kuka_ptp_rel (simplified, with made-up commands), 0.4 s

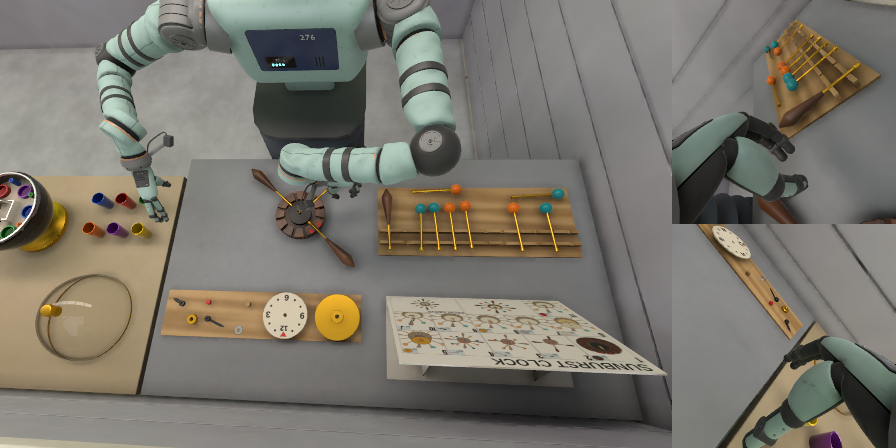R joints -10 61 13 135 72 -81 49, 380 -363 840, 0 0 -100, 99 11 0, 81, tips 13 -10 103, 18 89 104, 3 90 105. L joints 92 32 -93 113 141 -131 -105, 343 105 815, 0 -1 -100, 27 -96 1, 26, tips 13 -20 105, 20 -59 105, 6 -59 106. Torso joints 198. Base. Camera 731 146 1619, -35 -7 -93, -4 100 -6

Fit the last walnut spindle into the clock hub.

R: PTP_REL {A1 -0.03, A2 -0.23, A3 -0.21, A4 -0.30, A5 -0.21, A6 0.24, A7 -0.38}
L: PTP_REL {A1 -6.97, A2 16.09, A3 1.94, A4 9.55, A5 -10.39, A6 -7.18, A7 -12.17}
L: GRIP(26.6)
SET_torso({t1 1.3})
